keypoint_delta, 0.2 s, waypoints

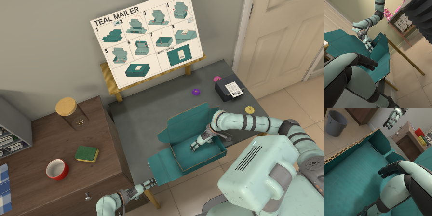R 71 1090 460, -2 100 -1, -94 -2 -34, 81, tips 12 -11 103, 18 89 104, 3 90 105. L -203 1081 252, 31 92 23, -75 38 -54, 81, tips 12 10 103, 18 -89 104, 3 -89 105. Base. Camera 1876, -10 84 54, 99 12 0

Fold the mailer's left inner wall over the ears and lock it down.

R500510500500500500500500500t500500500i500500500m500500500 L495533484514500511506488513t500500500i500501500m500499500 B500500500
